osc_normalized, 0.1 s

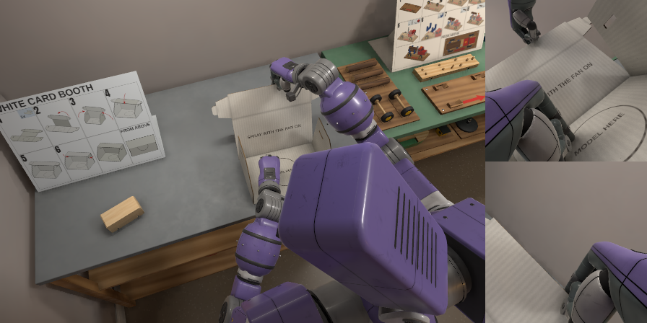R 716 -116 189, 27 5 -96, 94 18 27, 0, tips 21 43 81, 18 45 123, 6 44 74, -10 40 66. L 543 -32 11, 51 -22 -83, -76 33 -56, 0, tips 21 -44 80, 17 -50 125, 6 -43 75, -10 -40 66. Base. Camera 97 249 960, 46 -18 -87, -40 -92 -1

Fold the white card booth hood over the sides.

[-0.106, 0.029, 0.045, 0.003, -0.012, 0.064, 1.00, 0.000, 0.000, 0.000, -0.001, 0.011, 0.002, 0.000, 0.000, 0.000, 0.000, 0.000, 0.000, 0.000, 0.000, 0.000, 0.000, 0.000, 0.000, 1.00, 0.000, 0.000, 0.000, 0.000, 0.008, -0.002, 0.000, 0.000, 0.000, 0.000, 0.000, 0.000, 0.000, 0.000, 0.000]
